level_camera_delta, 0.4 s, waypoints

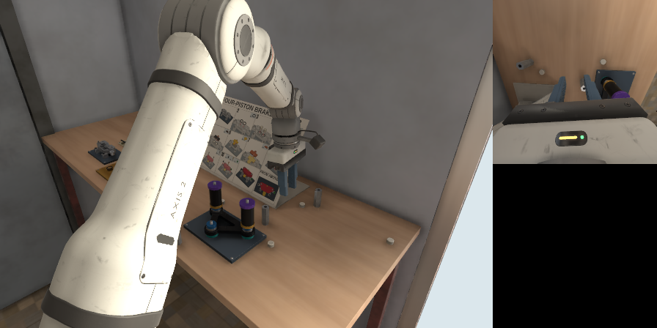R 104 439 691, 7 100 -6, -60 0 -80, 35. Base. Camera 571, -1 47 88, 100 1 0

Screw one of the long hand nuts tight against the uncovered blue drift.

R607549598508557506499 B500500500
